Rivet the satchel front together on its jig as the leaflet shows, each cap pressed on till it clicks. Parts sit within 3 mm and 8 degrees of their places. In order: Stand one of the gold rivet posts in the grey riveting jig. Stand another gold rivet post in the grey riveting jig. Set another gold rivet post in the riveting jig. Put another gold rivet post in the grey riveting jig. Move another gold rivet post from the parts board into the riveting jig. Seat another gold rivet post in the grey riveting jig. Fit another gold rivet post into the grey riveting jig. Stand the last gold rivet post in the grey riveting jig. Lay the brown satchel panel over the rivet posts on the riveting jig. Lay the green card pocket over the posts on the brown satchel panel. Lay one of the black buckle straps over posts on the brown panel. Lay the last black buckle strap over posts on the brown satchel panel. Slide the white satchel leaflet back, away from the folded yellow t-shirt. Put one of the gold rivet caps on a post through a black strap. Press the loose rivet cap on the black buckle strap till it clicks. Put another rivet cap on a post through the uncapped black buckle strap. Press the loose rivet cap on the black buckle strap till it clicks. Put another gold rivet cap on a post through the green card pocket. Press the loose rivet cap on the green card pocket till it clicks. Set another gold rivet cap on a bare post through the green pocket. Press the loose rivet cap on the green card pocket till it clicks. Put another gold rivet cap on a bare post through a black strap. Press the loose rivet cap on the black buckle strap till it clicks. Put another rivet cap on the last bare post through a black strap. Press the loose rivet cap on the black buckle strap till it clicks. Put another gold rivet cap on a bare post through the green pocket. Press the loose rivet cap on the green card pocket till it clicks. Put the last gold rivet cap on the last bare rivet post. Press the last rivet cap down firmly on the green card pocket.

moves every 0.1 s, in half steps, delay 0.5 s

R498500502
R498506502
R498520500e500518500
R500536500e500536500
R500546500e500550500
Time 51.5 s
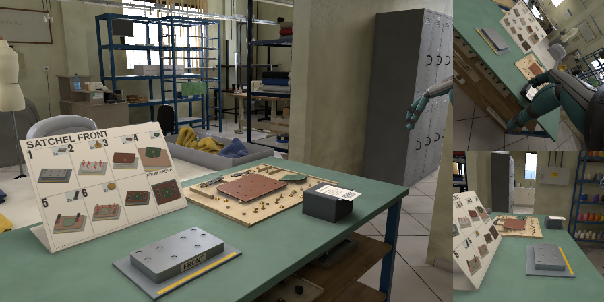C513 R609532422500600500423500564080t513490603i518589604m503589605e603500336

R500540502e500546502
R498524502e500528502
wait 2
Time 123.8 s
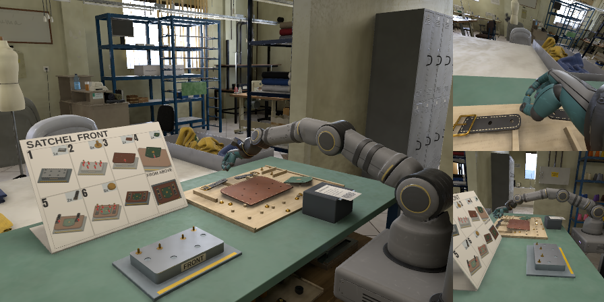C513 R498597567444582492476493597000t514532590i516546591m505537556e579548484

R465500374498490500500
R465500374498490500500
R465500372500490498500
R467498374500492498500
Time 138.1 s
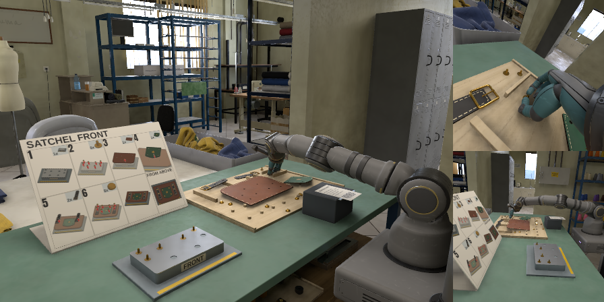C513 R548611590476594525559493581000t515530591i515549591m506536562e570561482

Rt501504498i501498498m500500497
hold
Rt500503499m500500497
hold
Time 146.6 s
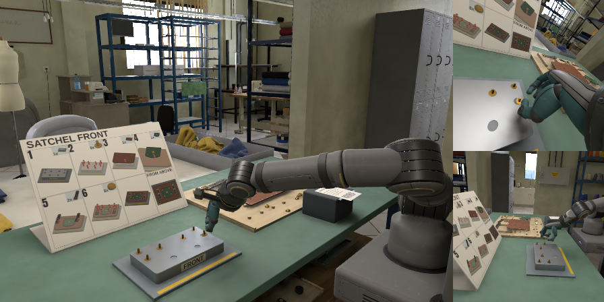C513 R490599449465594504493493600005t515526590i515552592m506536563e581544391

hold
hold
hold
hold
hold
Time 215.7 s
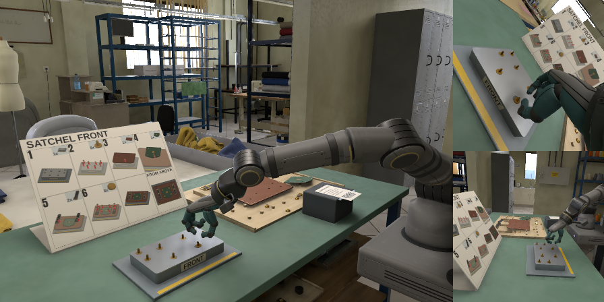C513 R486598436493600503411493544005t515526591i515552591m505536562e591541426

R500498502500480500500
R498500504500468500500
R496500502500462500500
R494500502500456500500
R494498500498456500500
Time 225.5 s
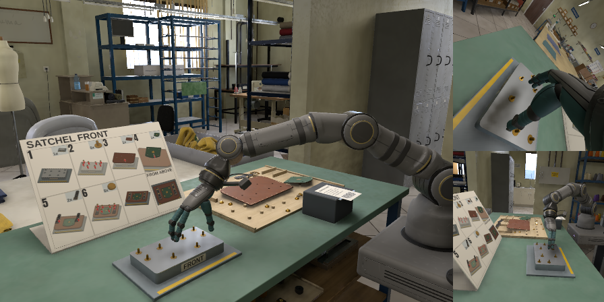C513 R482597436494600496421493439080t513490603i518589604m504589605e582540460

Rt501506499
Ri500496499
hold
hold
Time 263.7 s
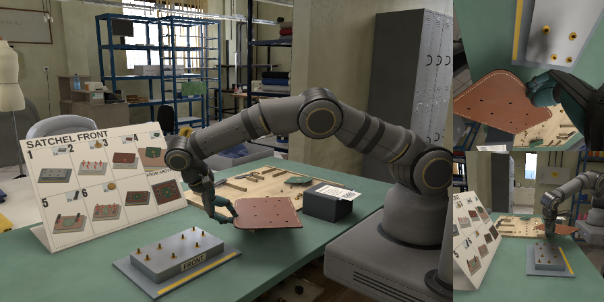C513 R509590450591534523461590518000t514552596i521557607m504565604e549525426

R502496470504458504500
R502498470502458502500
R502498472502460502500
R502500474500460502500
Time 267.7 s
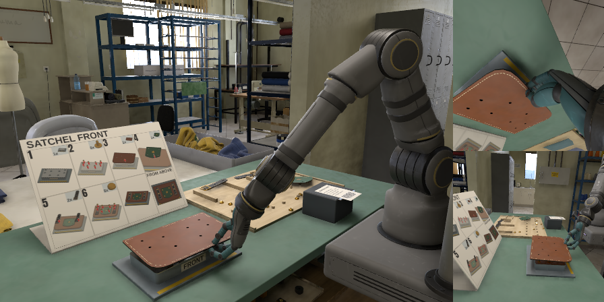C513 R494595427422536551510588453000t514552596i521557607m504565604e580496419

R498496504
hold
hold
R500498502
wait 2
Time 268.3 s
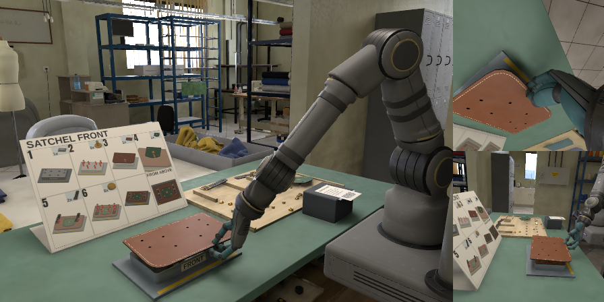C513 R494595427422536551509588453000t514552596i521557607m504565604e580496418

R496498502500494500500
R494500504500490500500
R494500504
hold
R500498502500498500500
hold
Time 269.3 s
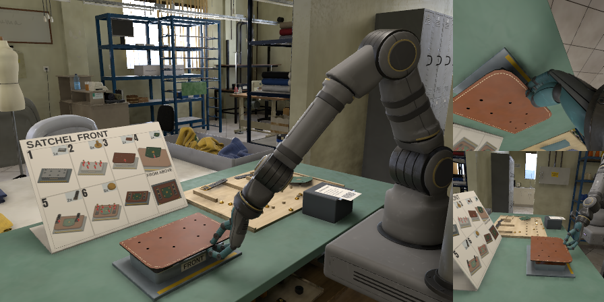C513 R493595427420536548512588453000t514552596i521557607m504565604e579496419

R500508502496496504500
R500508500496496504500
hold
hold
hold
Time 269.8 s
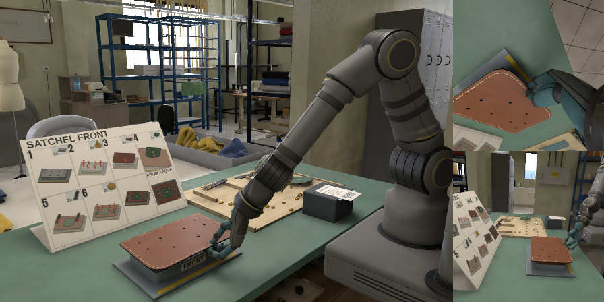C513 R493595427420536547512588453000t514552596i521557607m504565604e579496420

hold
hold
hold
R502502504
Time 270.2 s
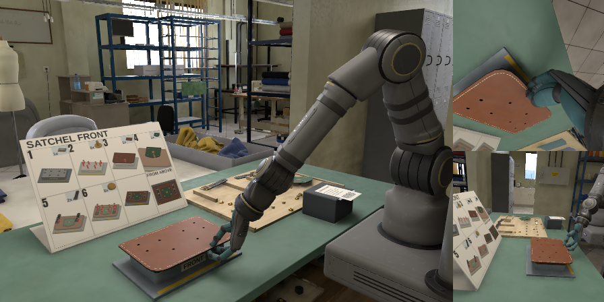C513 R493596427418536545511587452000t514552596i521557607m504565604e579498414

R502506504
R502506504
R500504502
R498502504
hold
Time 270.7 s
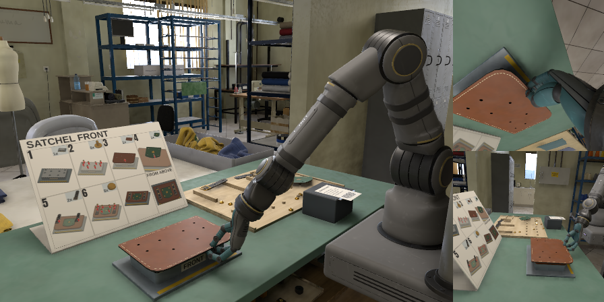C513 R493596427418536545511587452000t514552596i521557607m504565604e579498414

R498500502
R498500498
R500502498
R502502500
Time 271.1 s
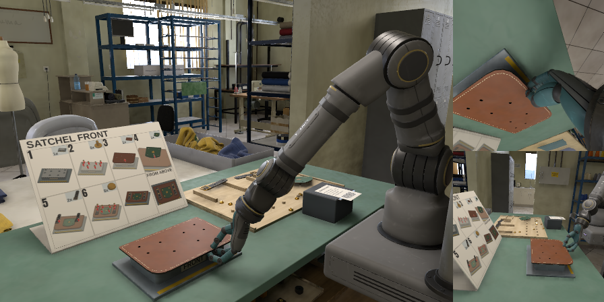C513 R493598427418535545511587452000t514552596i521557607m504565604e579499409

R504500502
R504500506
R502500506
R500500506
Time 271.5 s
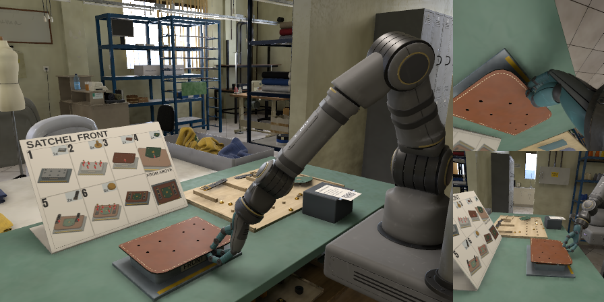C513 R493598427418535545511587452000t514552596i521557607m504565604e579500407

R498500504
R498500502
R498502500
hold
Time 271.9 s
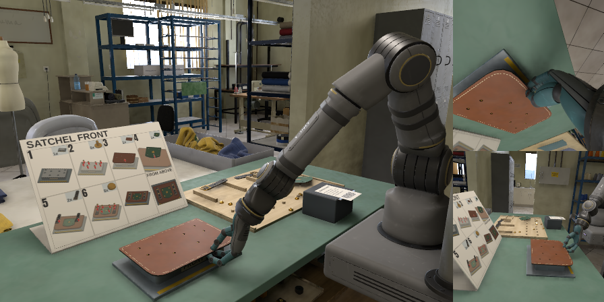C513 R493599427418535545511587452000t514552596i521557607m504565604e579501406

hold
R502500502
hold
hold
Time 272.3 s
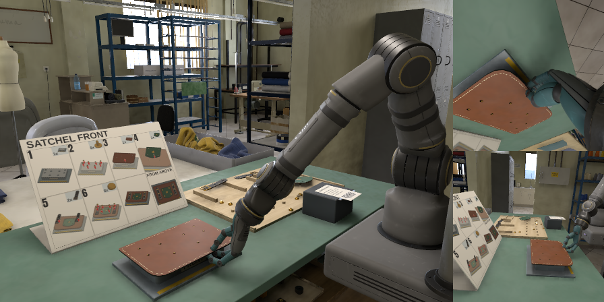C513 R493599427418535545511587452000t514552596i521557607m504565604e579501405

hold
Rt502498501i498485496m500496499
Rt501499500i499495499m500499500
Rt500501499i500501500m500501500
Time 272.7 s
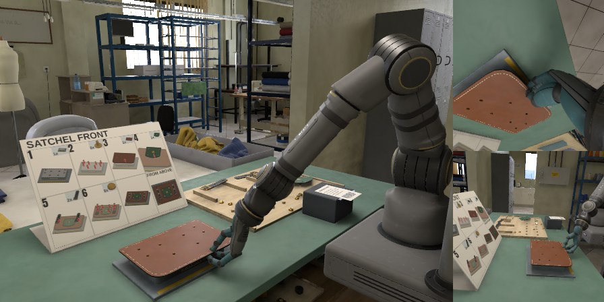C513 R493600427418535545511587452000t514552596i521557607m504565604e578501405

Rt500502498i500503500m500503500
Rt500501499i500503500m500503500
Rt500499500i500502500m500503500
Rt499491502i500505499m500506500
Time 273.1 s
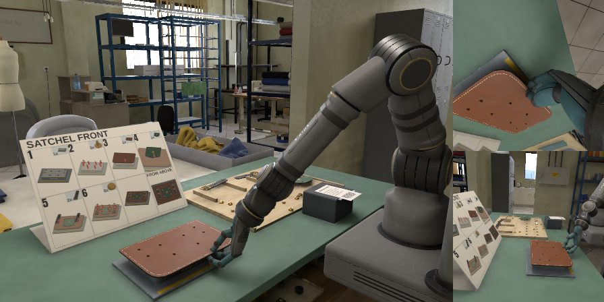C513 R493600427418535545511587452000t514551597i521557607m504565604e578501404

Rt498474506i499508498m499511500
Rt499469507i498510498m499512501
Rt499474505i497507499m499507501
Rt500484502i498501500m500501500
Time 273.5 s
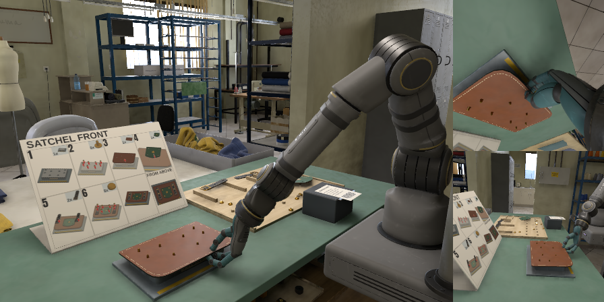C513 R493600427418535545511587452002t514549597i521560607m505568605e579501404

Ri499498501m500497500
Rt500496500i500497501m500496500
Rt500497500i500498500m500496500
Rm500496500
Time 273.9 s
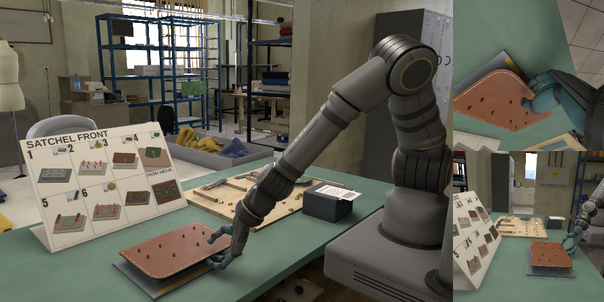C513 R493600427418535545511587452032t513528602i520568605m504578605e579501404

Rm500496500
Rm500495500
Rm500495500
Rm500495500
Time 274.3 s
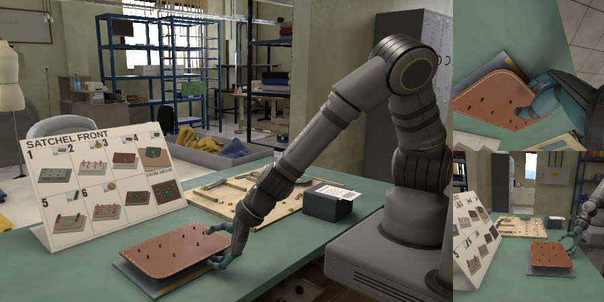C513 R493600427418535545511587452047t513512604i518568605m504575605e579501404

hold
Rm500497500
R504500500500502500500m500497499
R510500495500508498500
R517500489498516498500
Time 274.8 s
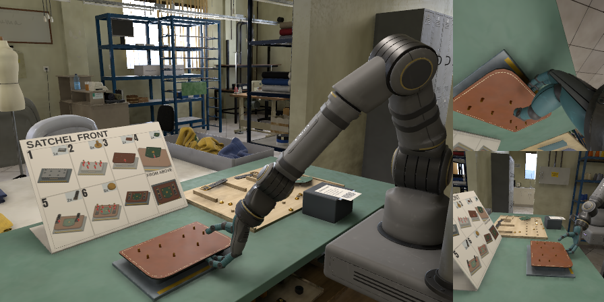C513 R493600427418535545511587452045t512511604i518568605m504571606e579501404

R523498484498528498500m499499500
R525496482496534494500
R521488484491540491500
R513478491487540489500m500501500
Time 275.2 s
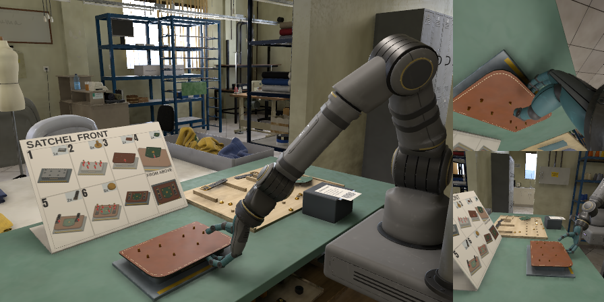C513 R494600427419535547510587452044t512511604i518568605m504567605e579501404

R508468495483538485500
R504462500479536483500
R500460502477534482500
R498464502479530483500
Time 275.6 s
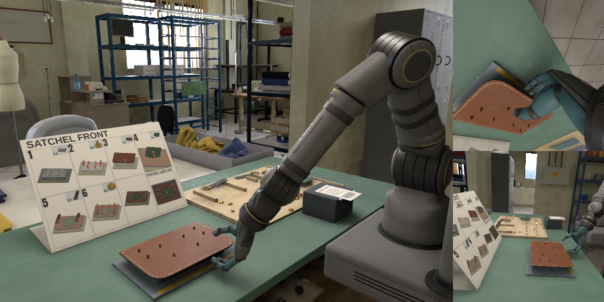C513 R497600424428538558504586449043t512511604i518568605m503566605e579499408

R498472502485524487500
R500482502489516493500
hold
hold
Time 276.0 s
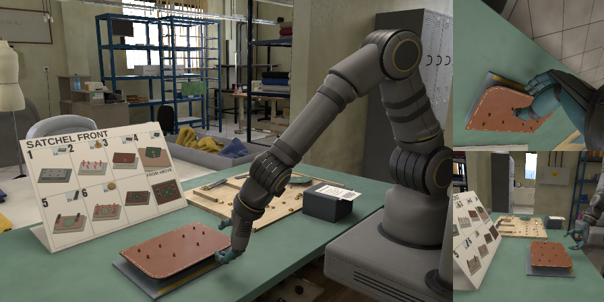C513 R499594424450552569498579439044t512511604i518568605m503567605e579496419

hold
hold
hold
hold
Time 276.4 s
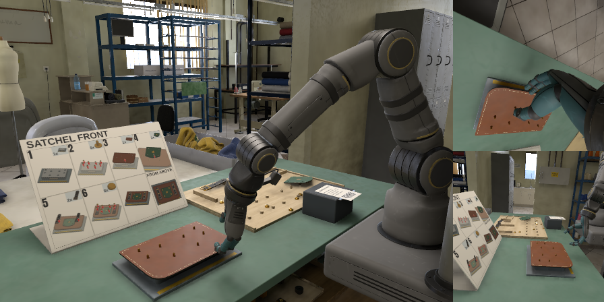C513 R500590423461560570495575434044t512511604i518568605m503567605e579496422

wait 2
R500498502
R500496502e506506498
Re510514499
Re516522503
Re519528507
Re519532507
Re521536507
Re519538507
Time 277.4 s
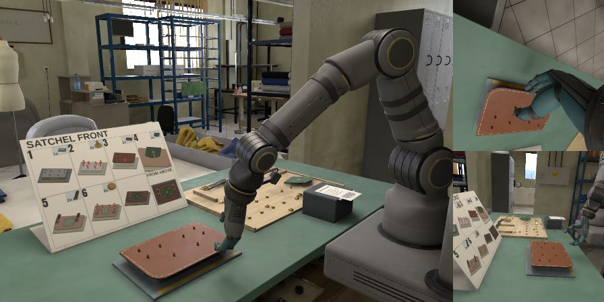C513 R500590423461560570495574433044t512511604i518568605m503567605e579496422

Re518536505
R500500504e514532505
R500500502e510526503
Re506518502
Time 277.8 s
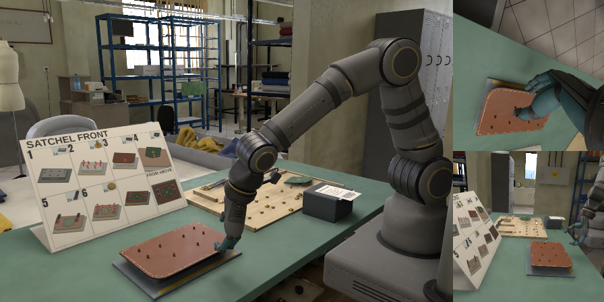C513 R500590423461560570495574433044t512511604i518568605m503567605e583503423

hold
hold
hold
hold
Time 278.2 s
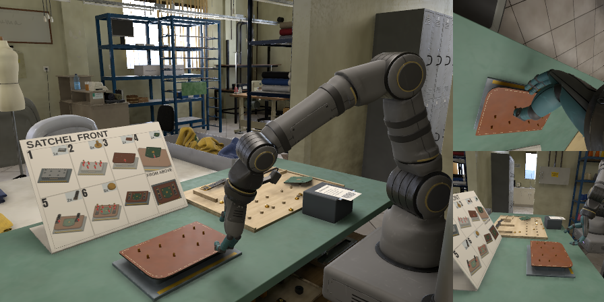C513 R500590423461560570495574433044t512511604i518568605m503567605e585507423

Rt500499500i500502500m500501500
Rt500489500i500514498m500508500
Rt499474497i500529493m500519498
Rt500466490i500534488m500533491
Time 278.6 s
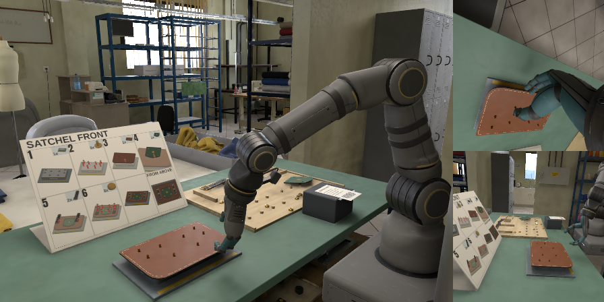C513 R500590423461560570495574433044t512511604i518568605m503567605e586510424

Rt499470485i500528486m500532488
Rt500482487
Rt501492492m501512493
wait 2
R507480516t500505505i500495505m500493506
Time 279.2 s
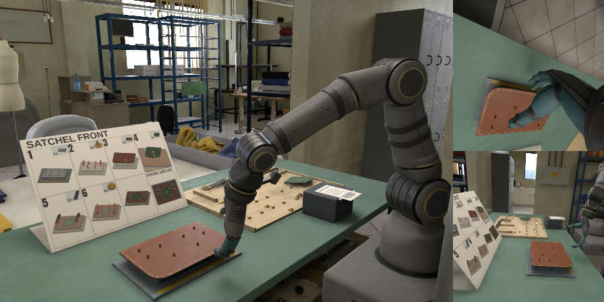C513 R500590423461560570495574433080t512487602i518595599m503587603e586510424

R514462531500504500500t500510509i500489509m500489509
R520456549496516498500t500507507i500498501m500499500
R518466559494530498500t500511506i499493503m500496500
R512480561490540497500t500498498i500495503m500496502
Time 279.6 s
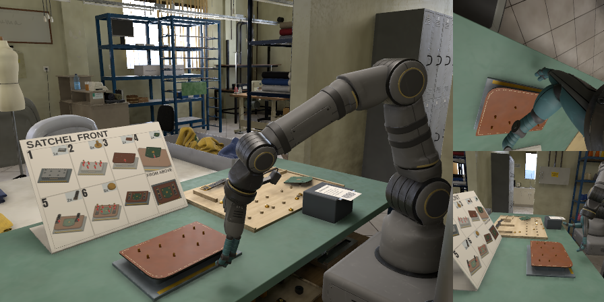C513 R500590423461560570495574433080t513470589i518610590m504610591e586510424

R508490558490544497500t500498498i500497502m500496503
R508498556490546497500t500498499i500498502m500497503
R508500552490546499500t500502501i500500501m499500500
R508498552490546501500t500511505i500493504m500495502
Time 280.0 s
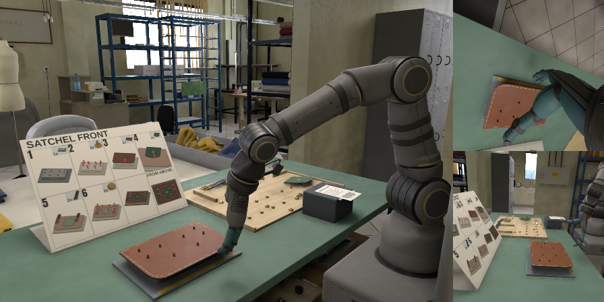C513 R502585428463560571493574433080t513477597i518603596m504603598e590508425

R510498549490544501500t500500501i500499501m500499501
R508498550490544501500t500503502i500497502m500499501
R507498548490544501500t500497499i500503499m500502500
R507498548492544503500t500498499i500502499
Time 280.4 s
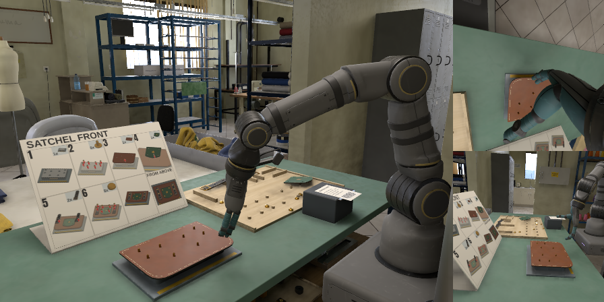C513 R504583438483565574477570433080t513478597i518599597m504600599e589508427

R507498548492544505500
R507500548492544505500
R505498548490544505500
R503498548490544505500
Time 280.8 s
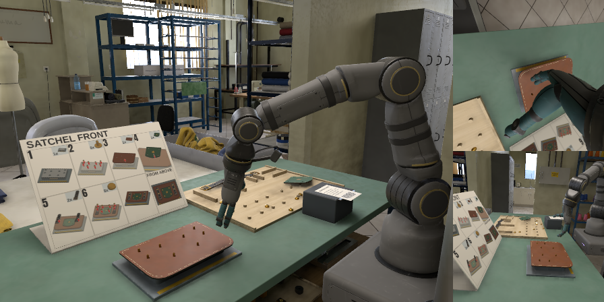C513 R506583448506570571456566438080t513483600i518596600m503598600e587509428

R503498548490544507500
R506500550492544507500
R506498550492544507500
R506498550494544506500
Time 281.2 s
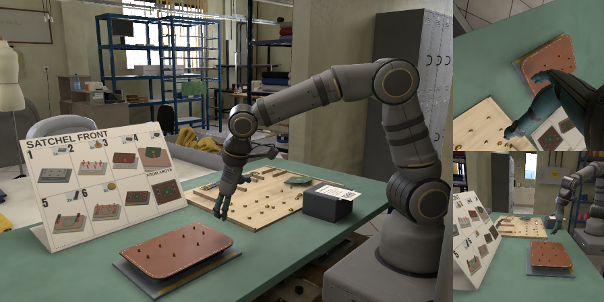C513 R508583455521574564441562448080t513480599i518598599m503599600e586509429

R506498552495544508500
R506500552495544508500
R506498554495544508500
R506498556495544508500
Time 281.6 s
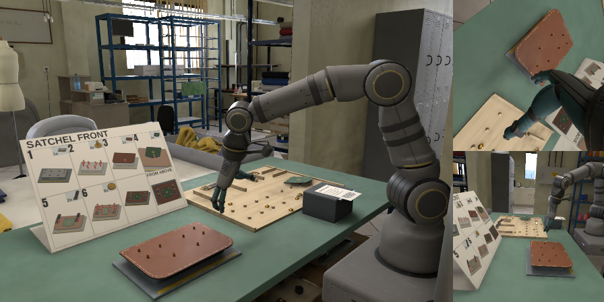C513 R509583462534578552427557463080t513480599i518599599m503599600e584510431

R508498558497544510500
R508498560499544510500
R510498559499544510500
R510500561499544510500
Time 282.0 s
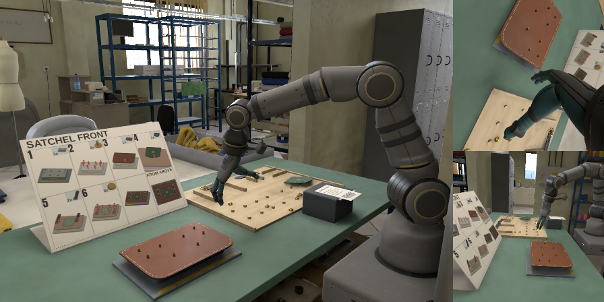C513 R510583471543582538417552483080t513480599i518599599m503599600e582511433

R512498561499544510500
R515498563501544510500
R517498565501544510500
R519500567503544510500
